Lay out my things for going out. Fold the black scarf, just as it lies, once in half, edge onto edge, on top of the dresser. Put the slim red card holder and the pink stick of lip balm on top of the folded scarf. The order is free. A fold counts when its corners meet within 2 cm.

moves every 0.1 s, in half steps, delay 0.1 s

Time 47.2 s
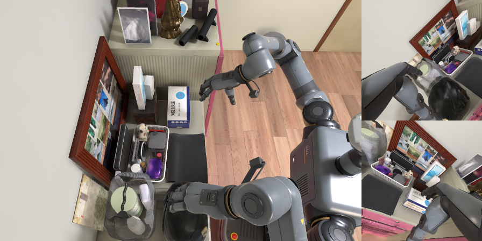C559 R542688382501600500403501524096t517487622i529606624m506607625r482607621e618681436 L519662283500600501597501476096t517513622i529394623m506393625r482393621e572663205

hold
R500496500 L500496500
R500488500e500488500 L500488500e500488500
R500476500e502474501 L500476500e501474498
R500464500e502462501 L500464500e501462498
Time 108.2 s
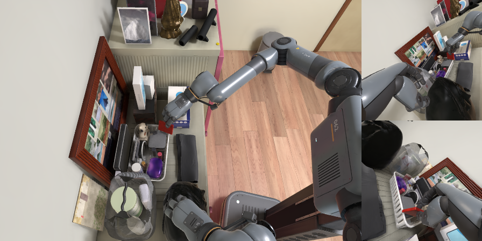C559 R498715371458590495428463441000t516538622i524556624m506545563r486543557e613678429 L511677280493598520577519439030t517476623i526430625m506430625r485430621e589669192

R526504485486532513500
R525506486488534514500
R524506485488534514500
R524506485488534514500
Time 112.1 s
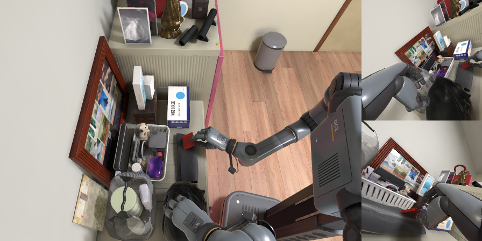C559 R525731360427563527448424539004t516533623i525561624m506545563r486543557e651723378 L511677280493598520577519439030t517476623i526430625m506430625r485430621e589669192

hold
hold
Rt500501500
hold
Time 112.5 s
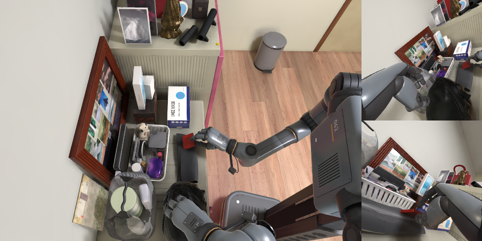C559 R524731360427563527448424539005t516532623i525561624m506545563r486543557e651723378 L511677279493598520577519439030t517476623i526430625m506430625r485430621e589669192

hold
hold
hold
R493502501499500493500
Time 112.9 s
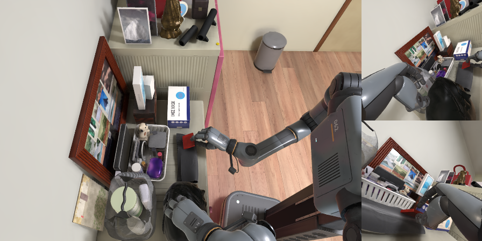C559 R525731360427563527448424539004t516532623i525561624m506545563r486543557e651723378 L511677279493598520577519439030t517476623i526430625m506430625r485430621e589669192

R488502501500500484500
R486502501499500472500e480506482
R484504500500500466500e468504492
R485504499499500463500t501498500i500501500m500499504r500499503e458504498
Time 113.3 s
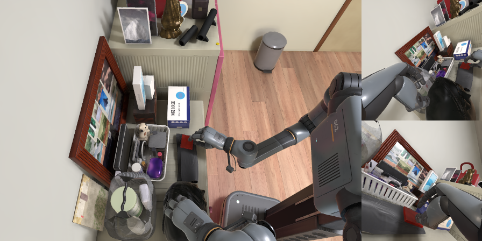C559 R522732360439575527436434539004t516532623i525561624m506545563r486543557e647724375 L511677279493598520577519439030t517476623i526430625m506430625r485430621e589669192

R487504500499500463500i500502500m500498507r500498506e451502503
R491504500500500462500t501497501m500499508r500497507e449500507
R494502499500500462500m500500506r500499506e445496509
R498502499498500465500i500501501m500501505e449494514
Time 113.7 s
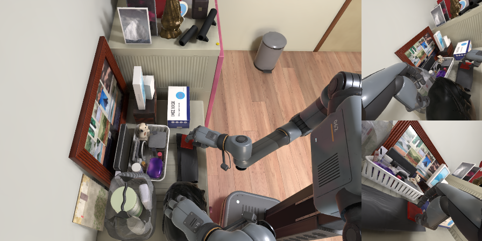C559 R521734360463589527420454539007t517530624i525563624m506543571r487540564e636723376 L511677279493598520577519439030t517476623i526430625m506430625r485430621e589669192

R503500499499500472500r500500502e457494518
R503498499500500484500
Rr500500501
R502500501501500498500r500500501
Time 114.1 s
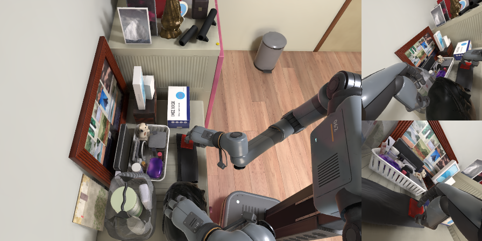C559 R521734359475593527415466539008t517529624i525563625m506544574r487540566e630723378 L511677280493598520577519439030t517476623i526430625m506430625r485430621e589669192

hold
hold
R500486500e490496515
R502466501e484496517
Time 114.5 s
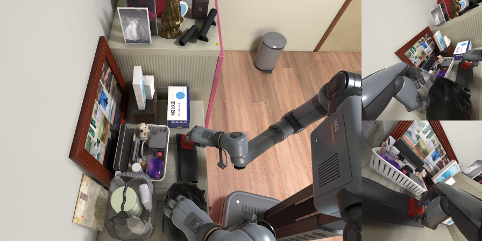C559 R521733359475593527414466539008t517529624i525563625m506544574r487540567e629722379 L511677279493598520577519439030t517476623i526430625m506430625r485430621e589669192

R502444501500498500500e478494515
R501430498502492501500e473492517
R497440494506482501500e479490523
R490464493511474501500t500499500i500501500e491490529
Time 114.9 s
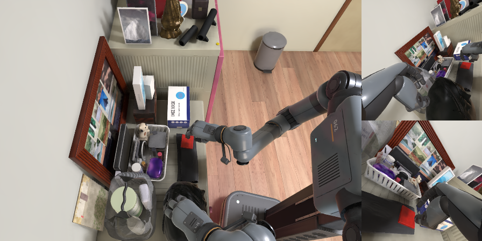C559 R521720359473592527412464532008t517529624i525563625m506544574r487540567e624721383 L511677279493598520577519439030t517476623i526430625m506430625r485430621e589669192

R487484491512468502500e500490534
R487494491512466504500e505490537
R486500492512466504500
R486500492512466504500
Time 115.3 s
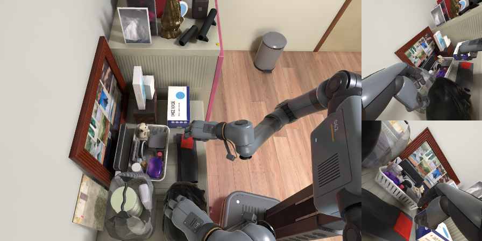C559 R518718357464589527408461507010t517528624i525564625m506544574r487540567e624718390 L511677279493598520577519439030t517476623i526430625m506430625r485430621e589669192

R487498491512466502500
R487498491511468501500
R487500491510468503500
R485500490512466504500t500499500i500501500
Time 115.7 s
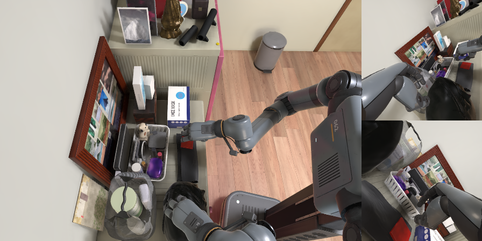C559 R514718355456586525410460481010t517528624i525564625m506544574r487540567e624715398 L511677279493598520577519439030t517476623i526430625m506430625r485430621e589669192

R484498491512466504500
R486498492512466502500
R486500492511466501500
R486500492510466503500
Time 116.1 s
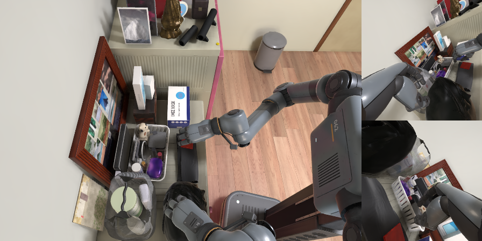C559 R511717353448583520419461455011t517527624i525565625m506544574r487540567e622709407 L511677280493598520577519439030t517476623i526430625m506430625r485430621e589669192

R486500492512466504500
R485500490512466502500
R484498491512466502500
R486498492511468501500t500499500i500501500
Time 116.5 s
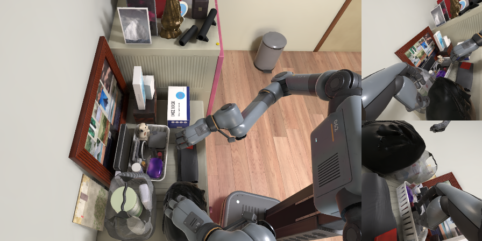C559 R507717350442580514435465433011t517527624i525565625m506544574r487540567e618701415 L511677279493598520577519439030t517476623i526430625m506430625r485430621e589669192

R486500492511468501500
R486500492512466502500
R486498492512466504500
R484498491510466503500
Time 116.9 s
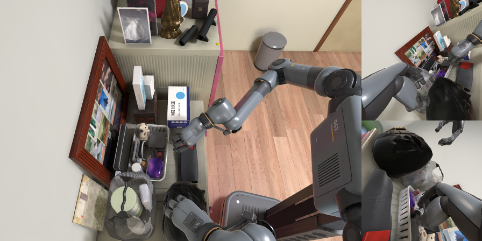C559 R504717348438578506454470416012t517527624i525566625m506544574r487540567e612689422 L511677279493598520577519439030t517476623i526430625m506430625r485430621e589669192

R484500491511466501500
R484500491512466502500
R485500494512466502500
R486500492511466501500t500499500i500501500
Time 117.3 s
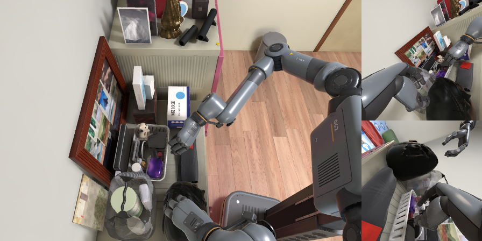C559 R500717346436577497478477405012t517526624i525566625m506544574r487540567e603672427 L511677280493598520577519439030t517476623i526430625m506430625r485430621e589669192

R485500494509472500500
R486502497507478499500
R488504498507480499500
R475510500509484500500e458458473
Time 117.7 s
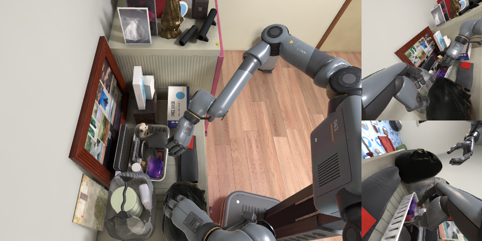C559 R497717345436576489496483402014t516526624i525567625m506544574r487540567e592650424 L511677280493598520577519439030t517476623i526430625m506430625r485430621e589669192

R460522494506486501500
R460532494503488499500
R467528498
R479518500
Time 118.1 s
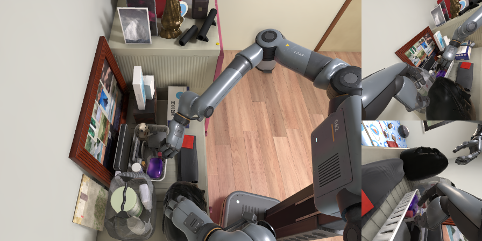C559 R489723344437577487503485401014t516526624i525567625m506544574r487540567e587658419 L511677279493598520577519439030t517476623i526430625m506430625r485430621e589668192

R491506500
hold
hold
hold
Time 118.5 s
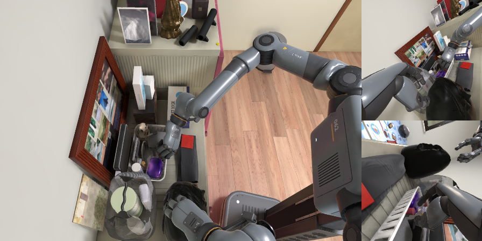C559 R488723344437577487503486401014t516526624i525567625m506544574r487540567e586659418 L511677279493598520577519439030t517476623i526430625m506430625r485430621e589668192

hold
hold
R499500502
hold
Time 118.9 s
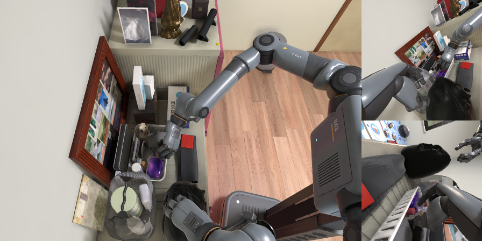C559 R488724344437577487503486401014t516526624i525567625m506544574r487540567e586659418 L511677280493598520577519439030t517476623i526430625m506430625r485430621e589668192

hold
hold
hold
R496504500502500492500t500501500i500499500
R494510499504500484500
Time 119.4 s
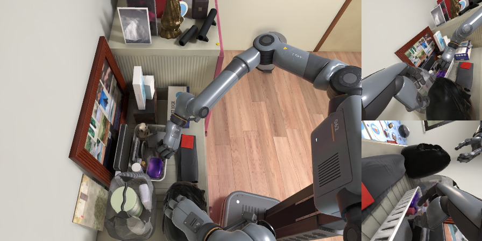C559 R488724345437577487503486401014t516526624i525567625m506544574r487540567e586660417 L511677279493598520577519439030t517476623i526430625m506430625r485430621e589668192

R494514499502500483500
R496518500502500488500
R498518499502500492500
R500514500
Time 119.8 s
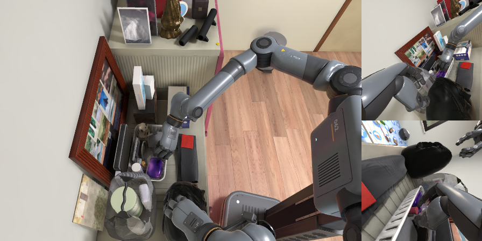C559 R487727344446583489502488401012t517527624i525566625m506544574r487540567e583661414 L511677279493598520577519439030t517476623i526430625m506430625r485430621e589668192

R502510501
hold
hold
Rt500504500i499496500
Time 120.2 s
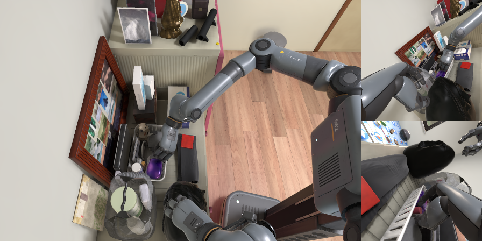C559 R487729344447584489502488401012t516527624i525566625m506544574r487540567e583661414 L511677280493598520577519439030t517476623i526430625m506430625r485430621e589668192

Rt500506500i499494500
Ri499493500
Rt501502499i500497499
Rt501505498i500494497m500500499r500500499
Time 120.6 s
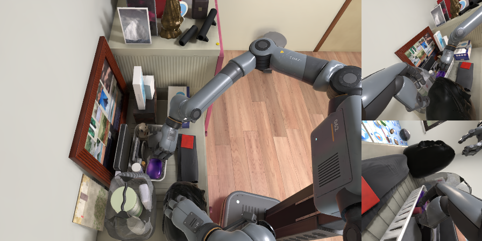C559 R487729344447584489502488401006t516531624i525561626m506544574r487540567e583661414 L511677279493598520577519439030t517476623i526430625m506430625r485430621e589668192

Rt501510497i499490496m500500497r500500497
Rt501512497i499488496
Rm500500497r500500497
R500496500t503511497m500500497r500500497
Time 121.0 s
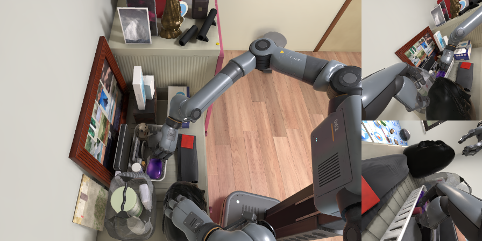C559 R487729344447584489502488401004t515532623i525559625m506544572r487540564e583661414 L511677279493598520577519439030t517476623i526430625m506430625r485430621e589668192

R500488500m500500497r500500497e497490501
R500476500m500500497r500500497e500482504
R501468498e502480505
R503460499m500500497r500501497e502476508
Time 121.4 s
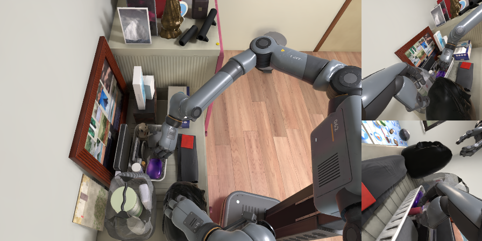C559 R487725344447584489502488401003t516532623i525560625m506544568r487540560e583658415 L511677279493598520577519439030t517476623i526430625m506430625r485430621e589668192

R502450501e502474508
R500442500e506468510
R499446502m500500497r500501498e503472506
R503462499e501482503
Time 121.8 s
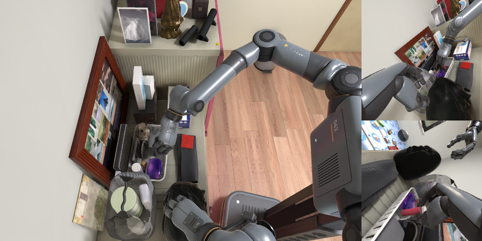C559 R487714344447584489502488401003t516532623i525560625m506544565r487542558e583652416 L511677279493598520577518439030t517476623i526430625m506430625r485430621e589669192

R500478500e503488504
Le500500500
hold
hold
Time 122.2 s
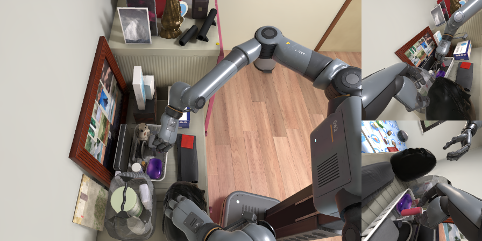C559 R487710344447584489502488401003t516532623i525560625m506544563r487542556e584650417 L511677279493598520577519439030t517476623i526430625m506430625r485430621e589668192

hold
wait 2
R503498499
hold
R500500500
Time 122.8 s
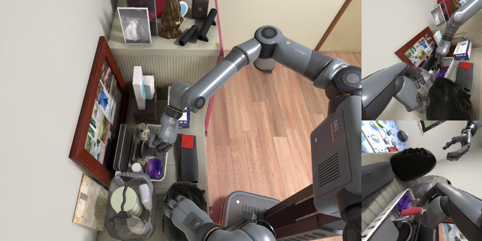C559 R487711344447584489502488401003t516532623i525560625m506544563r487542556e584650417 L511677279493598520577519439030t517476623i526430625m506430625r485430621e589669192

hold
hold
hold
R513500498498502508500
R525502495499506515500
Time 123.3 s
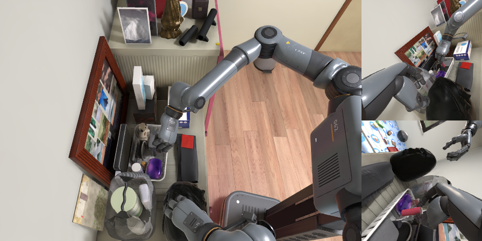C559 R488711344445583489501487401003t516532623i525560625m506544563r487542556e584650418 L511677279493598520577519439030t517476623i526430625m506430625r485430621e589669192

R530504495499508518500t504510497i499490496m500501500r500501500
R533502493498506517500e522478519
R533506488496504516500e531530526 Le500504500
R533506488495504518500e548582533
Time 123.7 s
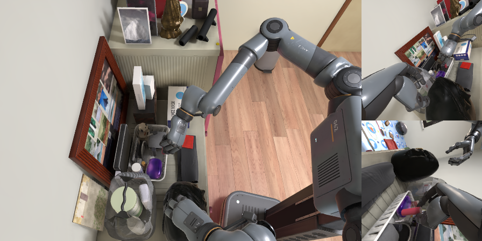C559 R493711343436576491499486401004t517532623i525560624m506545563r486543556e588646421 L511677279493598520577519439030t517476623i526430625m506430625r485430621e589669192

R535502489495508522500
R541502490495510527500i499491497
R546504491495512531500
R554508488494514533500
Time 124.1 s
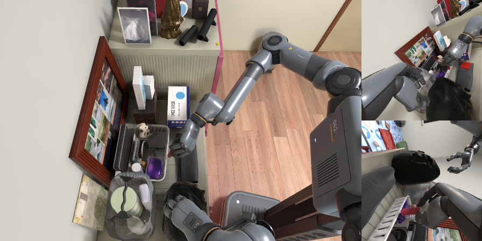C559 R503712340422562492495482402004t517532623i525560625m506545563r486543556e605676426 L511677280493598520577518439030t517476623i526430625m506430625r485430621e589669192

R554518493495514531500
R549536497497512523500
R538550500499508515500
R527554501
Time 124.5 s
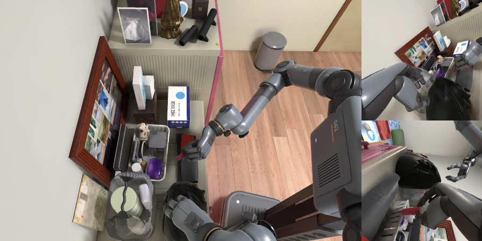C559 R513718339412548497491478403004t517532623i525560625m506545563r486543556e624699419 L511677279493598521577519439030t517476623i526430625m506430625r485430621e589669192

R517546502
R515538501
R518528501
R522522501
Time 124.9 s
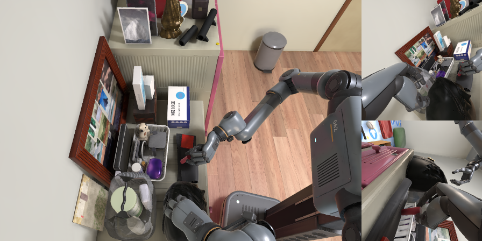C559 R517726339412547497491478403004t517532623i525560625m506545563r486543556e631704416 L511677280493598520577518439030t517476623i526430625m506430625r485430621e589669192

R523520499
R521522500
R516522500
R511520501t502507498i499492497
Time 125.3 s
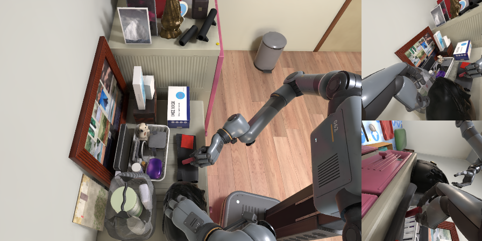C559 R522731339412547497491478403004t517532623i525560625m506545563r486543556e636706415 L511677279493598520577519439030t517476623i526430625m506430625r485430621e589669192

R504514500t501504499i499495498
Rt501503500i499496499m500499502r500499502
R500502500m500499503
Rm500499503r500499503
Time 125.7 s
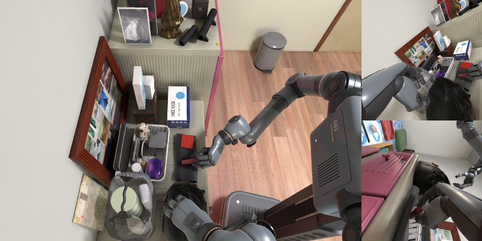C559 R522732339412547497491478403005t517531624i525560625m506544565r487542558e637707414 L511677279493598520577519439030t517476623i526430625m506430625r485430621e589669192

Rm500500502
hold
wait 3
R500504500
R500506500
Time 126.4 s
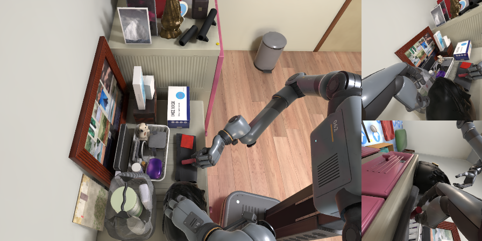C559 R522733339412547497491478403005t517531624i525560625m506544567r487542560e637707414 L511677279493598520577519439030t517476623i526430625m506430625r485430621e589669192

R500508500
R500508500
R500506500
Ri500497499m500500501
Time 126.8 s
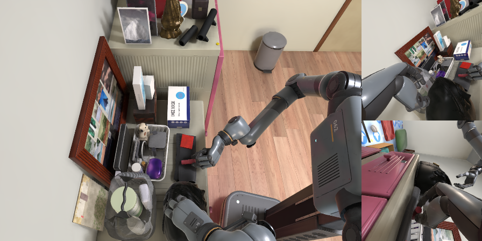C559 R522734339412547497491478403005t517531624i525560625m506544567r487542560e637707413 L511677279493598520577519439030t517476623i526430625m506430625r485430621e589669192

Rt500501500i500499500m500500501
Rt500499500i500501500m500500499
Rt500498500i500501500m500500499
Rt500498500i500502500
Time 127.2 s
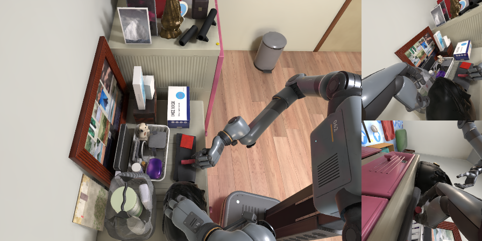C559 R522734339412547497491478403006t516530624i525561625m506544567r487542560e637707413 L511677279493598520577519439030t517476623i526430625m506430625r485430621e589669192

Rt500497500i500503500
Rt500495500i500506500m500500502r500499502
Rt500495500i500506500m500500505r500499504
Rm500500506r500499505
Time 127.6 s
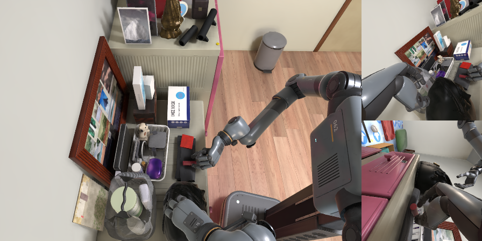C559 R522734339412547497491478403011t516527624i525564625m506544567r487542560e637707413 L511677279493598520577519439030t517476623i526430625m506430625r485430621e589669192

Rm500500505r500499504
Ri500501500m500500503r500500503
Rm500500502r500500502
hold
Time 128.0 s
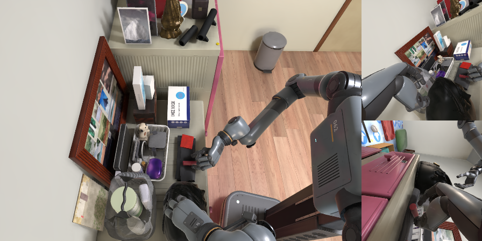C559 R522734339412547497491478403016t516524624i526569625m506544574r487540566e637707413 L511677279493598520577519439030t517476623i526430625m506430625r485430621e589669192

Rm500500501
R502498501
R504490500
R506480501i500501500
R506468506
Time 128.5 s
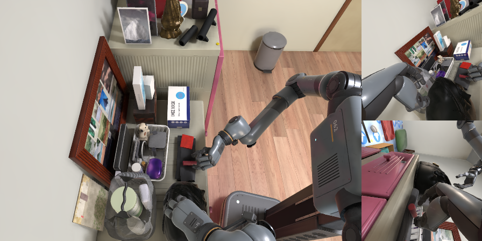C559 R523732339412547497491478403017t516524624i526569625m506544575r487540567e638706414 L511677279493598520577519439030t517476623i526430625m506430625r485430621e589669192

R507458513t500498500i500502500
R504452531t500496500i500503500
R500446550t500498500i500501500
R497444560t500495500i500504500
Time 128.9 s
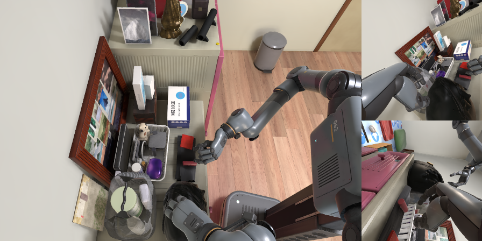C559 R524722345412547497491478403021t516521624i526572625m506544575r487540567e638698422 L511677279493598521577519439030t517476623i526430625m506430625r485430621e589669192

R495442563t500498500i500501500
R497444560t501494500i501506500
R499450552t500499500i500501500
R497462539t500495500i500505500
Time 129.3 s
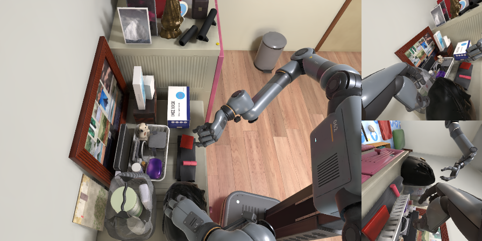C559 R523710358412547497491478403027t517517624i526576625m506544575r487540567e639683432 L511677280493598520577519439030t517476623i526430625m506430625r485430621e589669192

R498476524
R500488513
R500496504
hold
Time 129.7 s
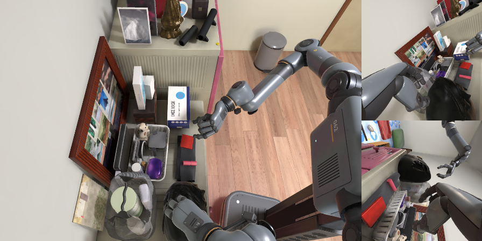C559 R523707361412547497491478403032t516514624i526579625m506544575r487540567e639678434 L511677279493598520577519439030t517476623i526430625m506430625r485430621e589669192

hold
hold
hold
R502506488499500497500t500508500i499494500
R503514472499500493500t500513500i499489500
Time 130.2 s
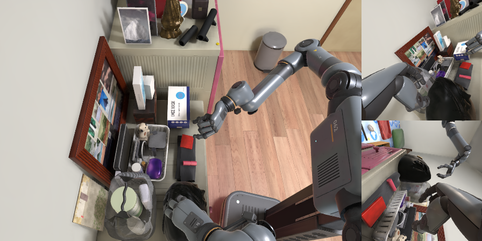C559 R523707360412548497491478403030t516515624i526578625m506544575r487540567e639679434 L511677280493598520577519439030t517476623i526430625m506430625r485430621e589669192

R505524448499500488500t501513500i499488500
R508530430500500484500t500508500i499491500
R510536419499500481500t501512497i499487497m500500499r500500499
R510540414499498481500t500500499i500497500m500500501r500500501
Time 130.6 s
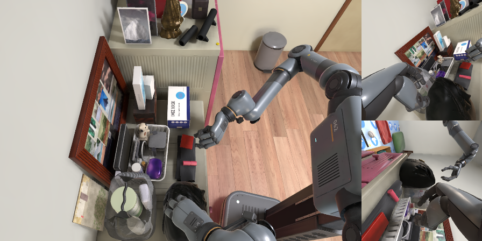C559 R525714347418557497488478403008t517529624i525563625m506544575r487540566e632686430 L511677280493598520577519439030t517476623i526430625m506430625r485430621e589669192

R508542418499498481500t500501499i500497499m500500501r500500501
R507540424500498484500t502516495i499484494m500500498r500500498
R500540441499500488500t500498501i500501501m500500499r500500499
R495542454499500493500t500501500i500500501
